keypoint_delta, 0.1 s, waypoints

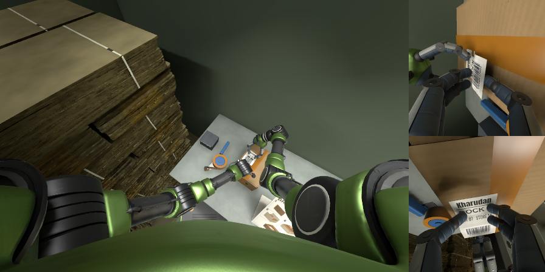R 339 893 369, -25 87 -43, 75 -11 -65, 34, tips 0 -26 145, 12 25 147, -12 25 147. L 290 878 313, 53 59 61, -39 81 -44, 18, tips 0 18 146, 12 -17 146, -12 -17 147. Base. Head 0 60. Camera 1038, 0 87 50, 100 0 0

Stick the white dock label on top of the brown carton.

R499507499494502507509498492t500489502i500501500m500500500 L480495478499504497503497501t500501499i500501500m500500499 B500500500 E500497
